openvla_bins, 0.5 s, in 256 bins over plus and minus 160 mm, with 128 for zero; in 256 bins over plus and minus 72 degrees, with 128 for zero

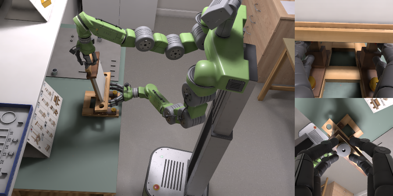R -309 -179 1651, -8 66 75, -75 -54 39, 19, tips 18 -17 146, 18 18 146, -18 17 146, -18 -19 146. L -234 -19 1946, -99 8 8, -1 -76 65, 124, tips 18 70 147, 18 -70 147, -18 -70 147, -18 70 147. Base. Camera 1579, 10 -65 -76

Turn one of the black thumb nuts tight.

129 129 128 134 88 83 35 128 128 128 128 128 128 128 128 128 128 128 128 128 128 128 128 128 128 247 129 128 128 128 128 128 128 128 128 128 128 128 128 128 128
